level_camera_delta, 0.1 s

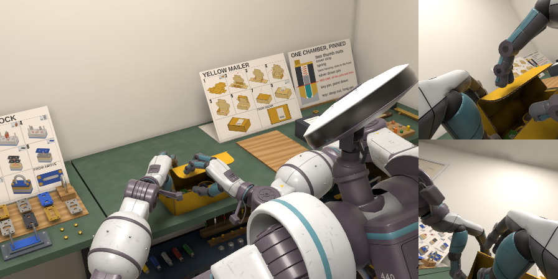R -91 817 1356, -71 44 54, -28 -89 35, 41, tips 21 27 153, 30 88 155, 5 89 154. L -167 851 1421, 18 75 64, -1 65 -76, 70, tips 23 -16 150, 30 -106 155, 6 -106 155. Base. Camera 1849, -2 45 89, 100 5 0

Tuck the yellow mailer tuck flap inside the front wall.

R497518503500500500499t500500500i501501500m500500500 L501510502500499499512t501512502i500502500m500500500 B500500500
